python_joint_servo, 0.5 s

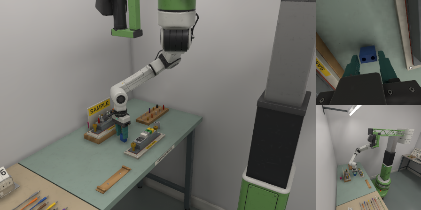R joints 62 65 -124 98 -123 64 -26, 662 -29 843, 0 0 -100, -98 20 0, 42. Torso joints 605. Base. Camera -170 939 1614, 48 -77 -43, -85 -53 -1
arm.servo_j([1.084, 1.135, -2.162, 1.717, -2.151, 1.119, -0.462])
arm.gripper.move(0.042)
torso.move(0.605)
base.move(0.000, 0.000, 0.000)

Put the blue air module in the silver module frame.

arm.servo_j([1.084, 1.133, -2.163, 1.715, -2.152, 1.117, -0.462])
arm.gripper.move(0.032)
